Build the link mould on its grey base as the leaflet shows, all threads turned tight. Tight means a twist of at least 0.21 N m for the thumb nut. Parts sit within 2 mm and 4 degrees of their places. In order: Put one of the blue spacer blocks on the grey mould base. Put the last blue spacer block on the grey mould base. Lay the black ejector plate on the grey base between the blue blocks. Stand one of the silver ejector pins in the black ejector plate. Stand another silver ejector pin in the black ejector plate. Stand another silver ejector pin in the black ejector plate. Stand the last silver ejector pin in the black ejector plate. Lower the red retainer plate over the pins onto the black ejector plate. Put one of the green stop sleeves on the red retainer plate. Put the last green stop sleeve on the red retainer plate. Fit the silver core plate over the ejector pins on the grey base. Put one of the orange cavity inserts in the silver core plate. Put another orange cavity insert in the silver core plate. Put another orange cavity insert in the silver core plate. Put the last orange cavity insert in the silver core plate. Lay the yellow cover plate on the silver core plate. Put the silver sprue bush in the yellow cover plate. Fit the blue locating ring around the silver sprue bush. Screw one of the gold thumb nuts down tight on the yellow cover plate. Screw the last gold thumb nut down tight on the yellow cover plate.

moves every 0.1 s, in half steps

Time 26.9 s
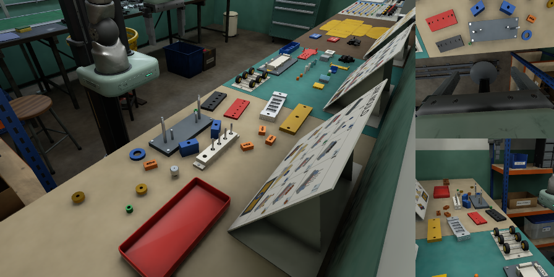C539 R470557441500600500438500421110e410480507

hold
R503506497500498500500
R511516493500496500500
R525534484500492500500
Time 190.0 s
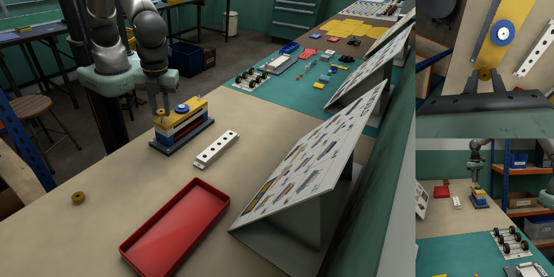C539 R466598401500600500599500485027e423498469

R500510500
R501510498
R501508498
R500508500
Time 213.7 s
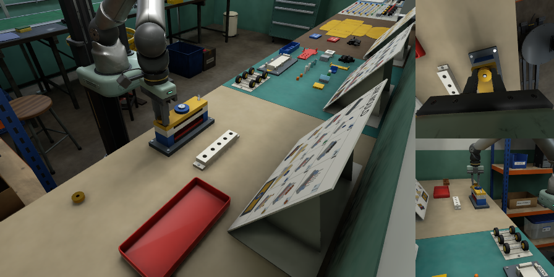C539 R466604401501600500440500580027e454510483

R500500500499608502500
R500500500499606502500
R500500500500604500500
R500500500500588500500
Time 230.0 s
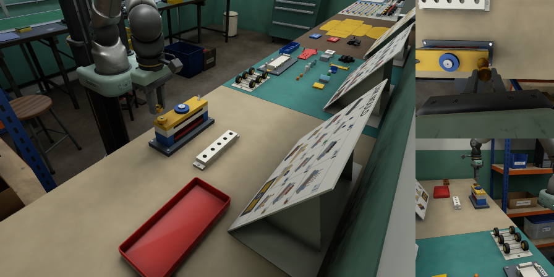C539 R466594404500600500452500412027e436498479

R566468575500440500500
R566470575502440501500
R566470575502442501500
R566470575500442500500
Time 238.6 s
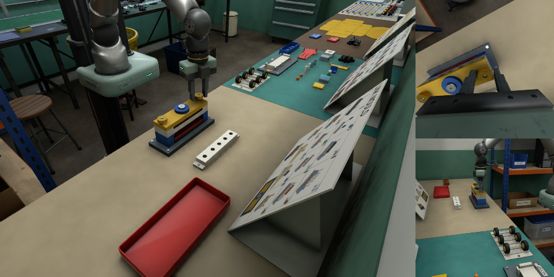C539 R492603435500600500583500555038e431495479

hold
hold
R500500500500502500462
hold
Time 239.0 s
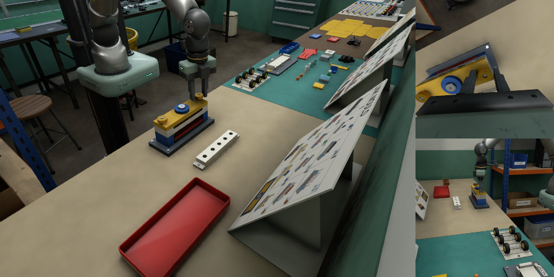C539 R492603435500600500583500555027e431495479

hold
hold
R500500500500506500500
R500500500500544500500e513498516
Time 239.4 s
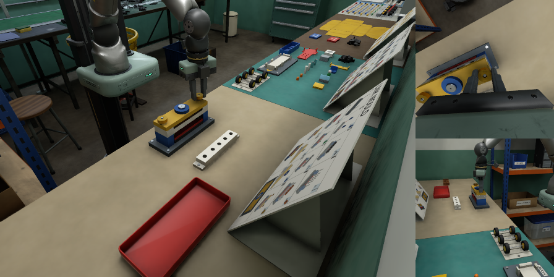C539 R492603435500600500587500550027e431495479

R500500500500584500500
R500500500500604500500
R500500500499606502500
R500500500499606502500
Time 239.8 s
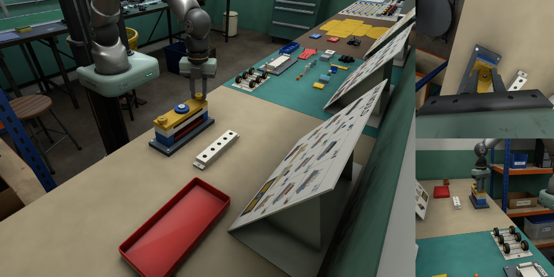C539 R492603435500600500597500475027e435495484

R500500500500606500500
R500500500500606500500
R500500500500604500500
R500500500500606500500e523504523
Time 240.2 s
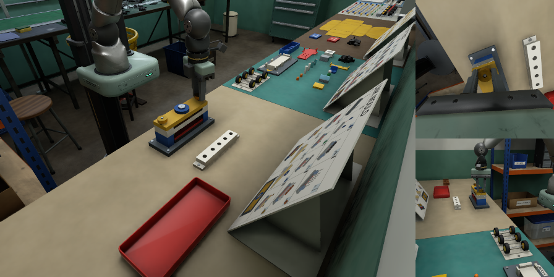C539 R493603435500600500550500413027e439495488

R500500500500606500500
R498500499500606500500
R498500499502606501500
R498500499502606501500
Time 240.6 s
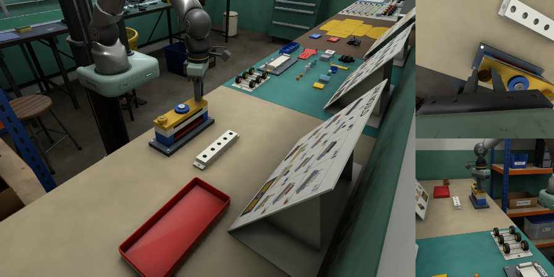C539 R493603434500600500471500404027e443496493

R498500499500606500500
R498500499500606500500e525510526
R497500501500606500500
R497500501500606500500
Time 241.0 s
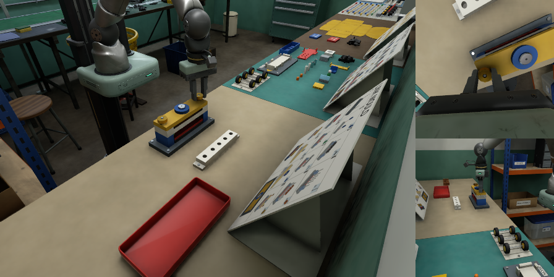C539 R492603434500600500411500455027e448498498

R499500502500606500500
R499500502500604500500
R499500502500604500500
R499500502500606500500e529518526
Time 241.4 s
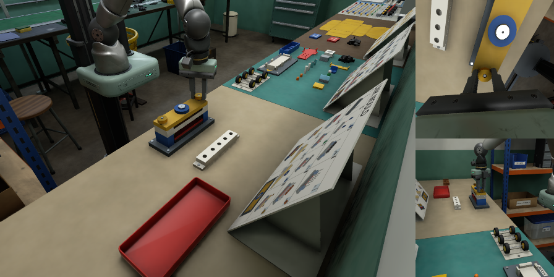C539 R492603434500600500406500533027e453501503

R499500502500606500500
R499500502500606500500
R499500502500606500500
R499500502500606500500e531526526
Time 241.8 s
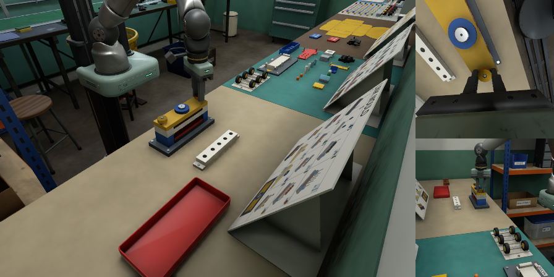C539 R492603434500600500459500591027e459505509

R499500502500602500500
R500500500500588500500
R500500500500568500500
R500500500500538500500
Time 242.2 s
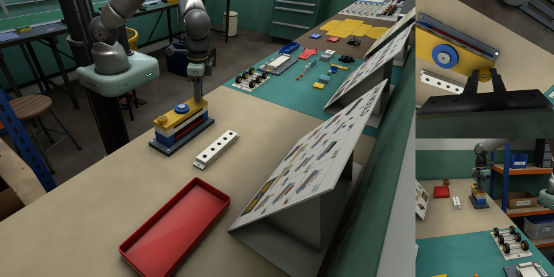C539 R492603435500600500517500599027e464510513

hold
hold
R500500500500500500511
R500500500500494500500
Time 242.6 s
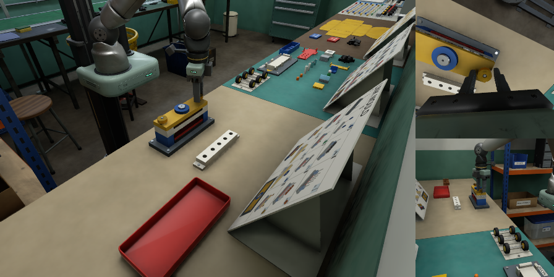C539 R492603435500600500518500598038e464510513

R500500500500456500500
R500500500500414500500
R498500499500396500500e476478478
R500500500500394500500
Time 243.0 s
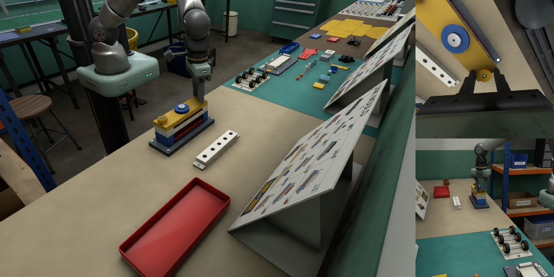C539 R492604434500600500457500590038e460506510

R501500498500394500500
R501500498500394500500
R500500500500394500500
R502498501500394500500
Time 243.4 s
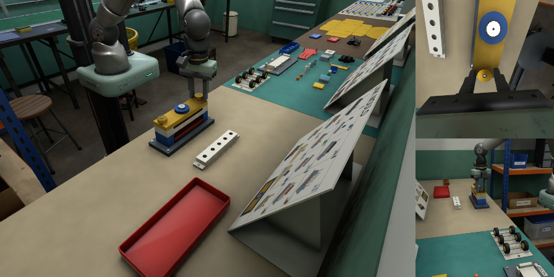C539 R492604434500600500405500531038e454502504

R500500500500396500500e479486477
R500500500502396501500
R500500500502394501500
R500500500500394500500
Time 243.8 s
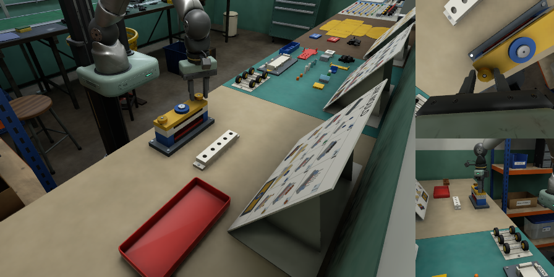C539 R492604434500600500412500453038e449499499

R502500501500394500500
R502498501500394500500e481492482
R500500500501394498500
R499500502500394500500
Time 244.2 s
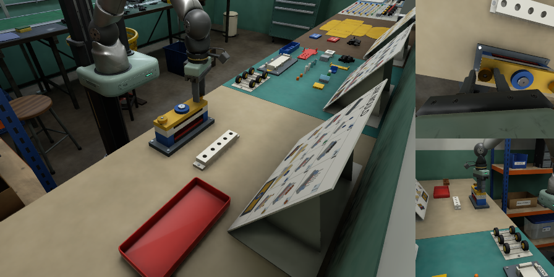C539 R493604435500600500473500404038e445497494

R500500500500394500500
R499500502500394500500
R500500500500396500500
R500500500500396500500e485498484
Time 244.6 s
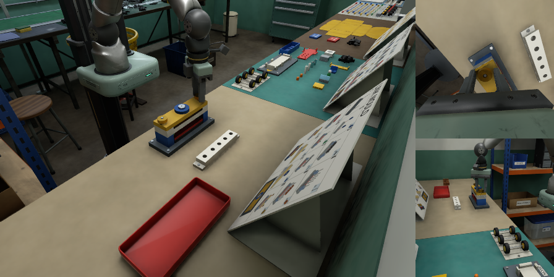C539 R492604435500600500551500414038e440496489

R500500500500394500500
R499500502500394500500
R498500499500394500500
R498500499500394500500
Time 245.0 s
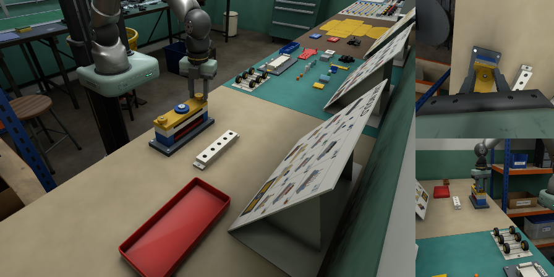C539 R492604435500600500598500478038e436495485

R500500500500394500500
R500500500500398500500
R500500500502414501500e488500487
R500500500502432501500
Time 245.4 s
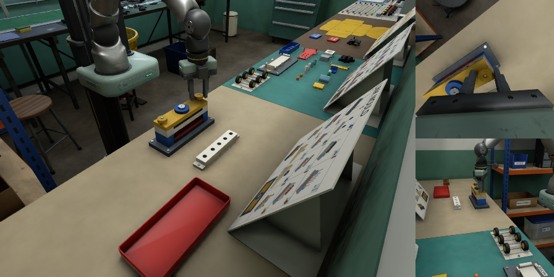C539 R492603435499600500588501547038e432495481

R500500500500462500500
hold
hold
R502500501500500500462
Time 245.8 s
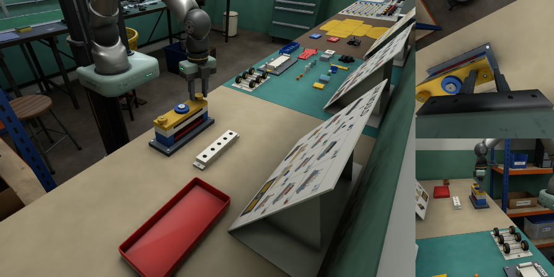C539 R492604435500600500583501556038e432495480

hold
hold
hold
R500500500501508498500
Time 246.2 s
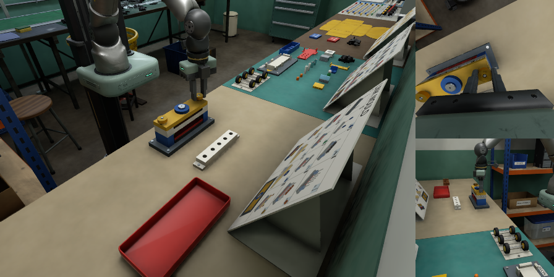C539 R492603435500600500583501555027e432495480

R500500500500544500500
R500500500500584500500
R500500500500604500500
R500500500500606500500
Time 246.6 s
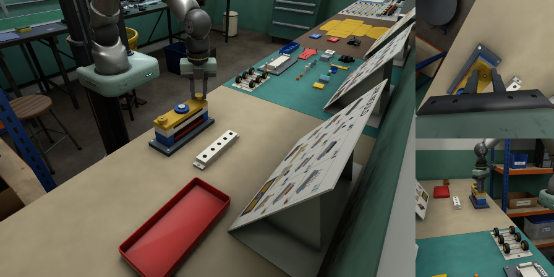C539 R492604435500600500600500496027e434495483

R500500500500606500500
R500500500500606500500
R500500500500606500500e523502525
R500500500500606500500
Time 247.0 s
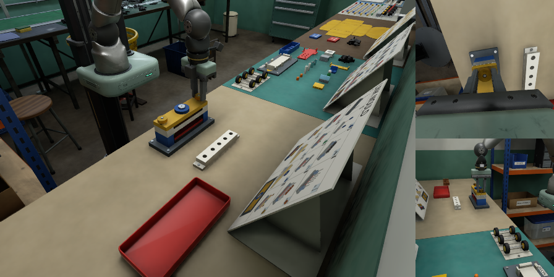C539 R493604435500600500566500425027e438495487

R500500500500606500500
R500500500500606500500
R500500500500606500500
R500500500500606500500
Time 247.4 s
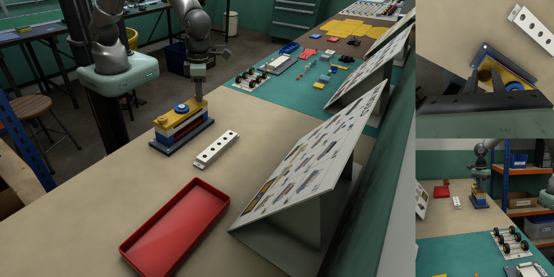C539 R493604434500600500491500400027e442496492

R498500499500606500500
R498500499500606500500e525508526
R498500499500606500500
R500500500500606500500
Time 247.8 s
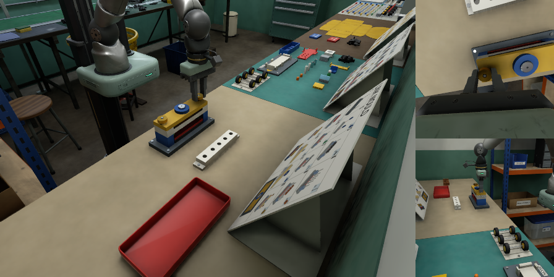C539 R493604434500600500422500438027e447498497

R498500499500606500500
R498500499500604500500
R497500501500604500500
R499500502500606500500e528516527
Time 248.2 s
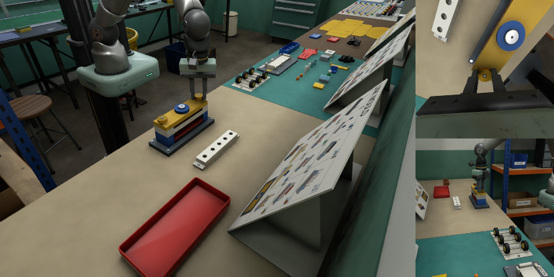C539 R492604434501600500401501513027e451500502

R499500502502606501500
R499500502500606500500
R499500502500606500500
R499500502500606500500
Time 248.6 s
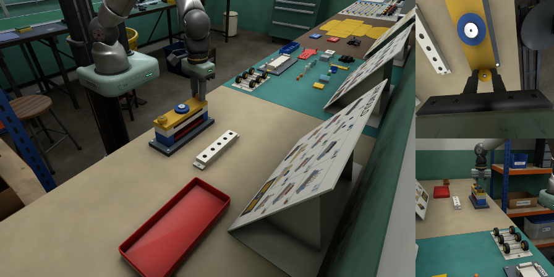C539 R492604434501600500441501581027e457504507

R499500502500606500500e531526526
R499500502500602500500
R500500500500588500500
R500500500500568500500
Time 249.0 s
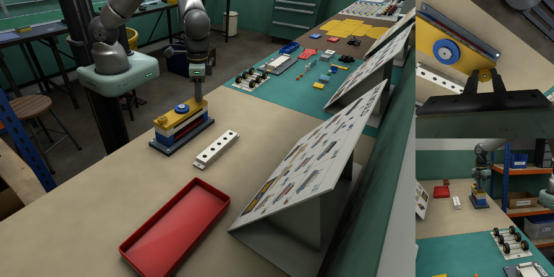C539 R492604434500600500508500600027e463509513

R500500500500538500500
hold
hold
R500500500500500500511
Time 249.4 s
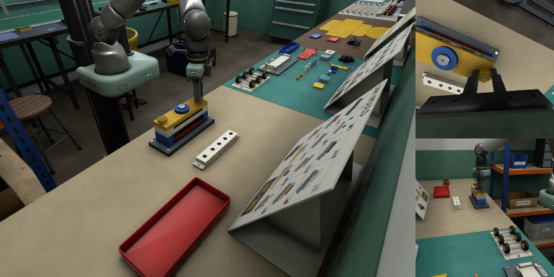C539 R492604435500600500519500598027e464510514

R500500500500494500500
R500500500500456500500
R500500500500414500500e481482482
R498500499500396500500
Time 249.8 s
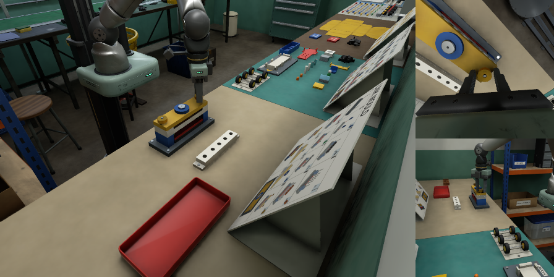C539 R492604434500600500476500597038e462508512

R500500500500394500500
R501500498500394500500
R501500498500394500500
R500500500500396500500
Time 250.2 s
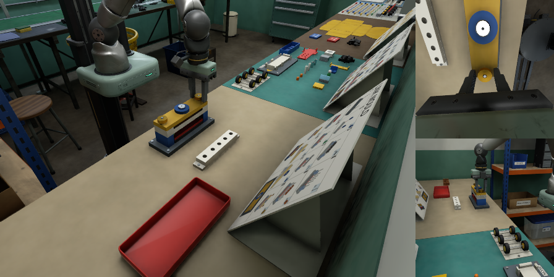C539 R492604434501600500413501549038e456503506

R500498500500396500500e478486479
R502500501500394500500
R502500501500394500500
R500500500500394500500
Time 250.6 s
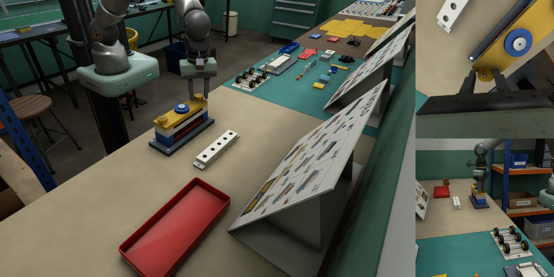C539 R492604434501600500404500471038e450500500

R500500500500394500500
R500500500500394500500
R500498500500394500500
R500500500500394500500e485494482
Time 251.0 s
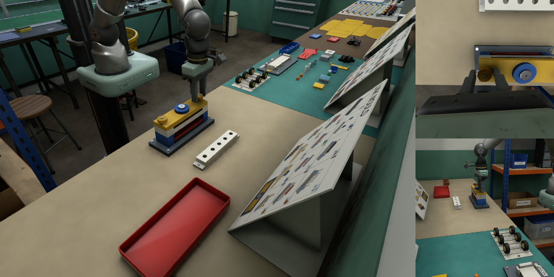C539 R492604434500600500455500411038e445497495

R500500500500394500500
R501500503500394500500
R499500502500396500500
R499500502500396500500
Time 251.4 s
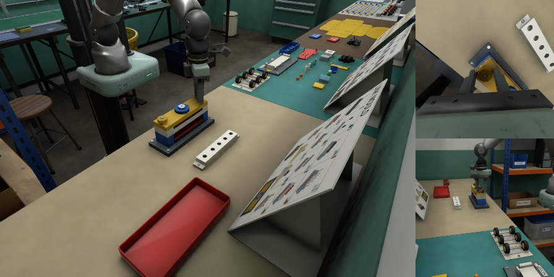C539 R492604435500600500533500406038e441496491

R500500500500394500500
R500500500500394500500
R500500500500394500500
R500500500500394500500e485498484
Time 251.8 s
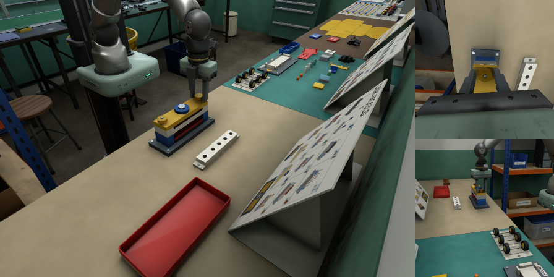C539 R492604435500600500591500459038e437495486

R498500499500394500500
R500500500500394500500
R498500499500398500500
R500500500500412500500
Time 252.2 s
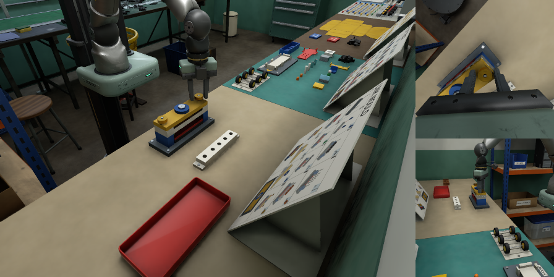C539 R492604435499600499594501535038e433495481

R500500500501432498500
R500500500501464498500
R500500500500488500500
hold
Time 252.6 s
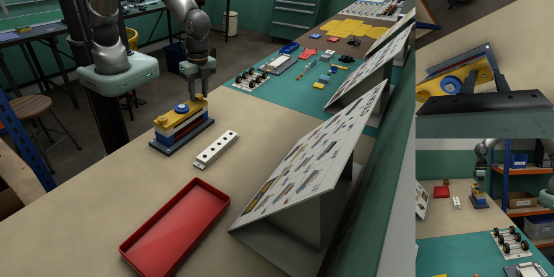C539 R492604435500600499582500557038e431495479

hold
R500500500500502500462
hold
hold
hold
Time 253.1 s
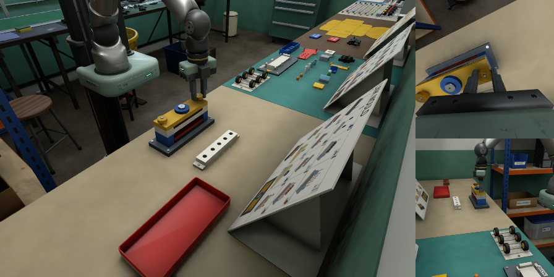C539 R492604435500600499583500556027e431495479

R500500500500508500500
R500500500500544500500
R500500500500584500500
R500500500500602500500e523500525
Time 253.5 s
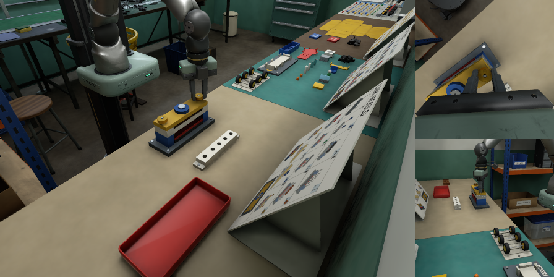C539 R492604435500600500597500526027e433495481

R500500500500606500500
R500500500500606500500
R500500500500606500500
R500500500500606500500
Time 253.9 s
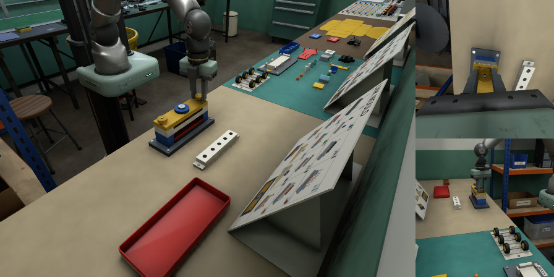C539 R492604435500600500586500448027e437495486

R500500500500606500500
R500500500500606500500
R500500500500606500500e523506523
R500500500500606500500
